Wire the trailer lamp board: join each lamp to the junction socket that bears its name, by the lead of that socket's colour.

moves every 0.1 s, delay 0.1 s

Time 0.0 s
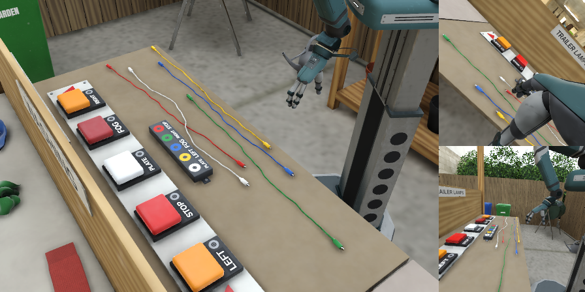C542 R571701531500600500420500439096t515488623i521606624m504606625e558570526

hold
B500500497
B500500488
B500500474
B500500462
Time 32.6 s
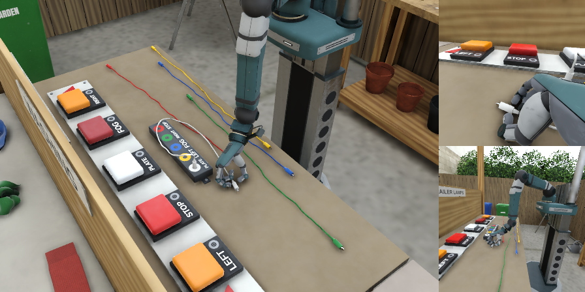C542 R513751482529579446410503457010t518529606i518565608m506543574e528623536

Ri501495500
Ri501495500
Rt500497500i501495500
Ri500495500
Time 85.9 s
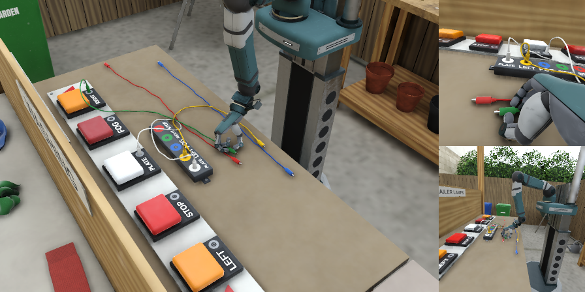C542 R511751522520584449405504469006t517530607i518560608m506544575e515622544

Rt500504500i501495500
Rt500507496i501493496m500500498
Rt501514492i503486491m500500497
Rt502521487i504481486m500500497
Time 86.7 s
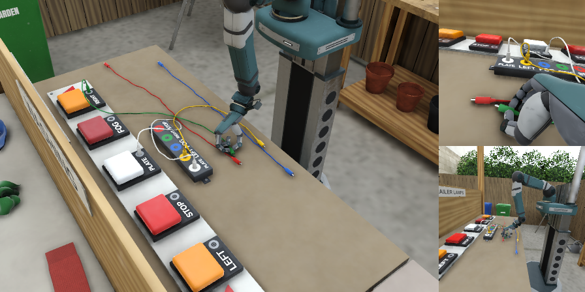C542 R511751522520584449405504469001t518534607i519556609m507544570e515622544

Rt501512494m500500497
hold
Rt502513493i497488492m500500497
R500499500m500500497
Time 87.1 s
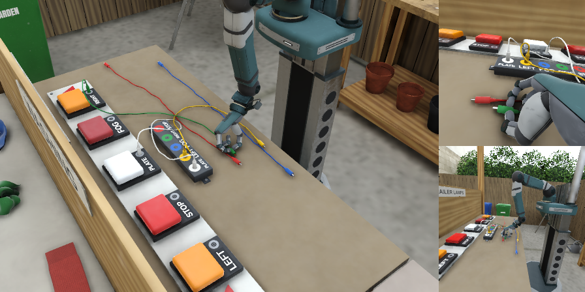C542 R511751522520584449405504469001t517534607i524555609m507544567e515622544

R500492500501498502500t502515491i498486490
R499482500502495505500t502516491i502484489m500501498
R496469500503493509500t502515491
R493460501503491512500t501511494i502487492
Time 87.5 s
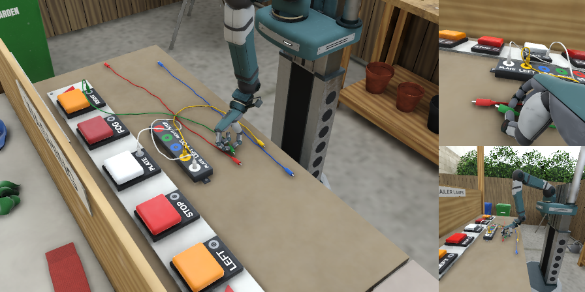C542 R511747522519585451406501465001t517534607i519556610m507544564e516618545

R486454502505489517500
R479452503507488520500t501513493i503486491
R473455505508488521500t501515492i503484489
R468461506509489522500t501513493i503486490
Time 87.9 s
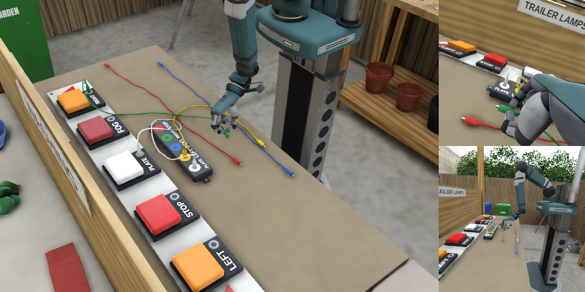C542 R504729523505591459415483450002t517534607i518556610m507545563e518599553

R465468506510490523500
R463474506510491523500t501515492i503484489
R462480507511492522500t501517490i503482487
R463485507512492522500t501519488i504480485
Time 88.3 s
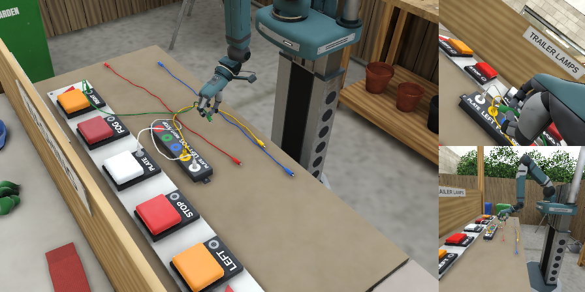C542 R489714526479593471433465435002t517534607i519556609m507545563e518587564

R464491507513492522500t502521487i505479483
R464495506513493522500t503523485i505478481
R464501507513493521500
R466507507514494521500
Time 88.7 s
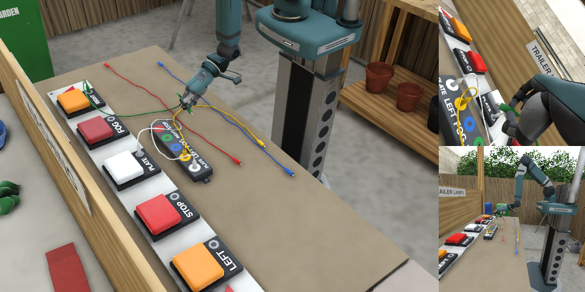C542 R472709529452586484454459421001t516534607i519555609m507545563e514587568

R469516506515493521500
R474524505515493521500
R481529504513494519500
R487531503511495516500t502521487i505478482
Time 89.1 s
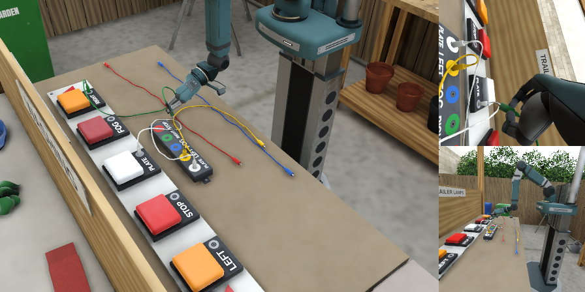C542 R458715531428569495474467409001t516534607i519555609m507545563e506598566

R493530502509496512500t502519489i505480484
R497527501507497509500t501515491i504483487m500501499
R500520501505498506500t500511494i503486490m500501498
R501513501503499503500t500510495i503487491m500500499
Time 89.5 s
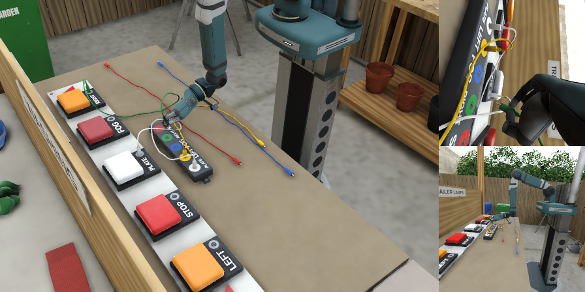C542 R453727532416555498486476404001t515534607i518555609m507545563e499614562

R501506500501499501500
hold
hold
R500500500500500500500
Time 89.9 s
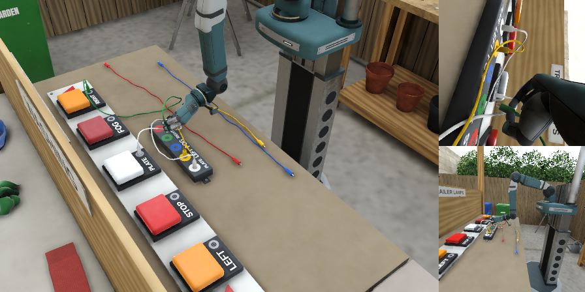C542 R454731532415552498489478403001t515534607i518555609m507545562e498618561

hold
R500500500502499502500
R500500499504498503500
R500501499506497504500
R500502499507497506500
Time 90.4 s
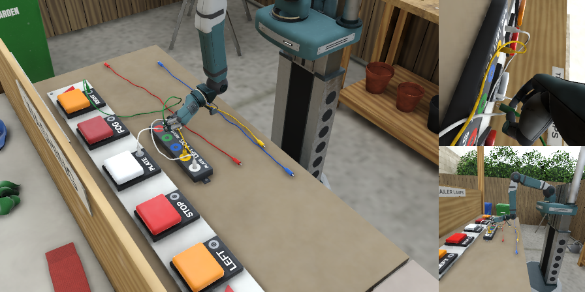C542 R454731532413550498491481402001t515534607i518555609m507545562e498618561

R501503499508496506500
R501504499508497506500
R501505500506497505500
R501506500504498503500
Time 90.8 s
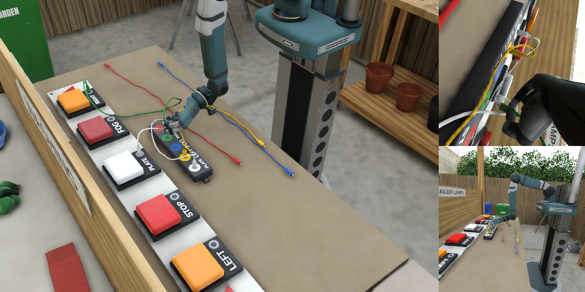C542 R454732532409541499497492400001t515534607i518555609m507545562e499620560

R500506500503499502500
R500506500
R500506500
R500505500
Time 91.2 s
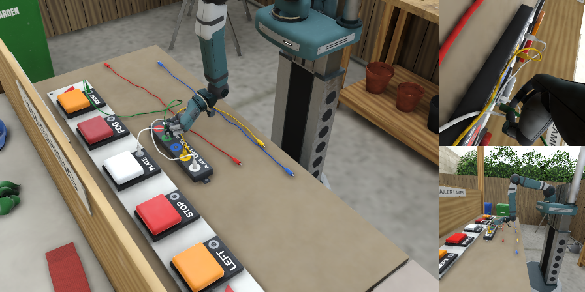C542 R454735532408539499499495400001t515534607i518555609m507545562e498623559

R500504500
R500504500
R500504500
R500503500t504512494i503488492m500500501
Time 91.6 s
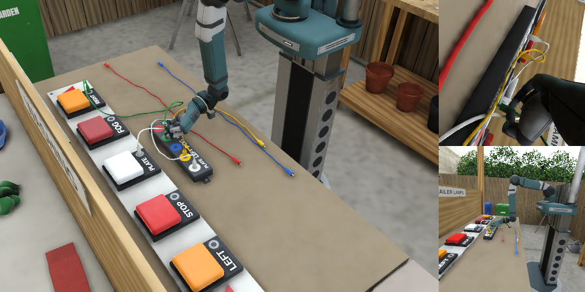C542 R454737532408539499499495400001t515534607i518555609m507545562e498625559

R501503500
Rt504514492i503486490
R501504501t504517491i504484489
R501506502t503519489i504482487
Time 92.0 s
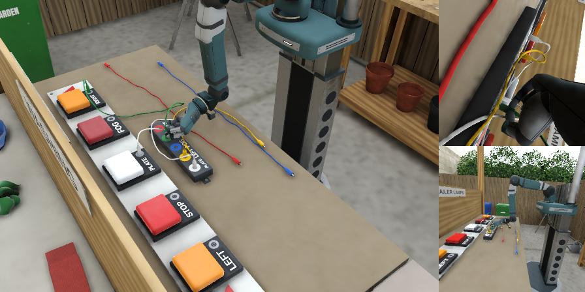C542 R454737532408539499499495400001t516534607i518555609m507545563e498626559

R501507502t504521487i505480485
R501508501t504522486i505478483
R501509501t505523485i506477482
R501510501
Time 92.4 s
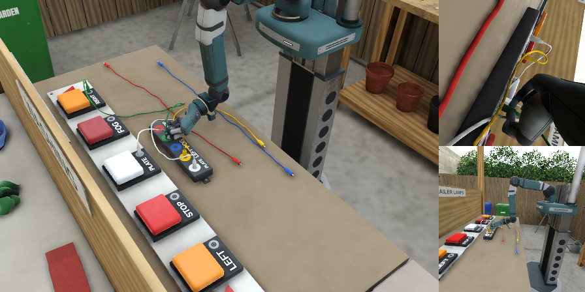C542 R454738532408539499499495400001t515535606i518556610m507545563e498627559

R500509501
R501509502
hold
R501509502
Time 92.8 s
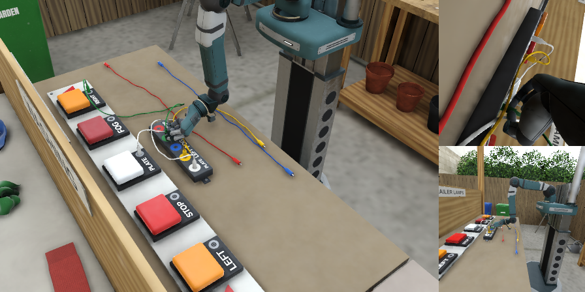C542 R454740532408538499499494400000t514535606i518556610m507545563e497629559

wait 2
R501503501
R501498500
R501497500
hold
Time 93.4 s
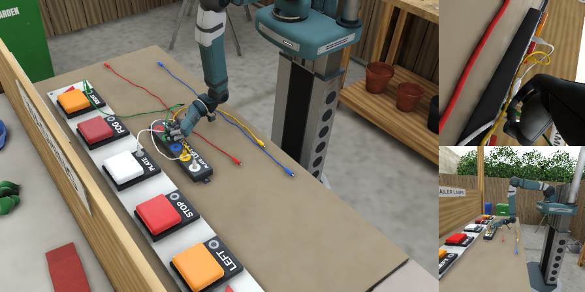C542 R454739532408540499499495400000t515535606i518556610m507545563e498628559

R501502501
R501505501
hold
R501505500
